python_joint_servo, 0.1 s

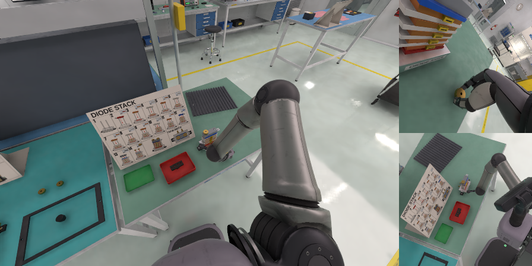R joints 115 25 14 116 62 58 -15, 415 -254 16, 0 0 -100, 37 -93 0, 11, tips 12 22 105, 13 53 106, 6 37 54, -8 35 48. Torso joints 808. Base. Head -18 52. Camera 122 -25 673, 58 -19 -79, -31 -95 0
arm.servo_j([1.999, 0.438, 0.248, 2.025, 1.085, 1.009, -0.264])
arm.gripper.move(0.011)
arm.move_thumb(0.012, 0.022, 0.105)
arm.move_index(0.013, 0.053, 0.106)
arm.move_middle(0.006, 0.037, 0.054)
arm.move_ring(-0.008, 0.035, 0.048)
torso.move(0.808)
base.move(0.000, 0.000, 0.000)
head.move(-0.315, 0.908)

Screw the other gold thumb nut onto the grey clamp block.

arm.servo_j([2.031, 0.441, 0.247, 2.034, 1.108, 1.009, -0.289])
arm.gripper.move(0.000)
arm.move_thumb(0.014, 0.034, 0.102)
arm.move_index(0.015, 0.041, 0.102)
arm.move_middle(0.006, 0.038, 0.053)
head.move(-0.314, 0.905)
